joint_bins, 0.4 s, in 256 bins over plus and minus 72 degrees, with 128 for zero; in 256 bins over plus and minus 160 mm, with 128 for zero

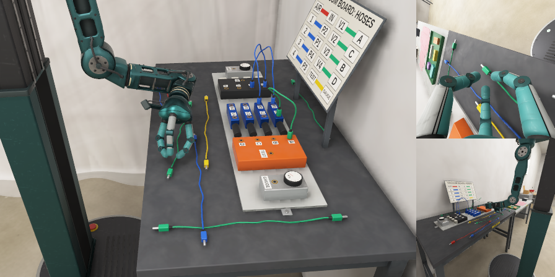R joints -9 -3 77 -79 -111 -71, 286 -167 48, -17 -70 -69, 17 67 -72, 25, tips 0 -20 152, 18 10 152, -18 11 153. Torso joints 791. Base. Camera 287 -1031 647, 10 83 -54, 99 -12 0

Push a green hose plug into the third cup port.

134 128 122 128 135 133 42 128 128 128 128 128 128 128 128 128 128 128 128 128
